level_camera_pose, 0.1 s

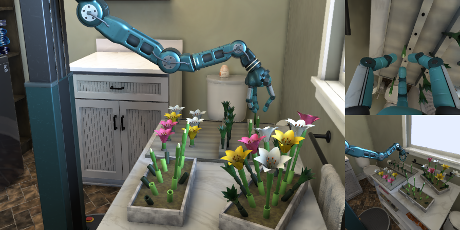R 335 438 1390, 9 99 -4, -92 10 39, 28, tips 0 -22 152, 19 11 152, -19 11 152. Base. Camera 585, 0 32 95, 100 0 0
R584609598509599496408510539028t500500500i500500500m500500500 B500500500

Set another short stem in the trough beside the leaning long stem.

R584610598509599496408510539028
